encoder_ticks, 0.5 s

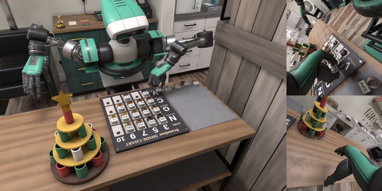R joints 79 131 -32 129 106 -72 35, 367 -436 1023, 1 -1 -100, 92 -38 1, 96, tips 15 -12 123, 21 106 124, 4 106 125, -13 107 122, -28 104 102. L joints 132 65 -94 127 123 -62 -40, 413 93 931, 17 -2 -98, 13 99 0, 24, tips 15 -27 124, 23 -66 125, 6 -67 125, -10 -42 56, -22 -41 51. Torso joints 116. Base. Camera 1183 -271 1503, -75 28 -60, 35 94 0
2948,3541,1685,3515,3257,1225,2449,96,15,-12,123,21,106,124,4,106,125,-13,107,122,-28,104,102,3545,2788,975,3495,3447,1338,1590,24,15,-27,124,23,-66,125,6,-67,125,-10,-42,56,-22,-41,51,116,0,0,2048

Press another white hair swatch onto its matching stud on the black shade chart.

2949,3541,1686,3514,3259,1224,2448,96,15,-12,123,21,106,124,4,106,125,-13,107,122,-28,104,102,3586,2517,954,3474,3318,1482,1892,9,16,-34,123,23,-61,124,6,-64,124,-10,-42,56,-21,-41,52,115,0,0,2048
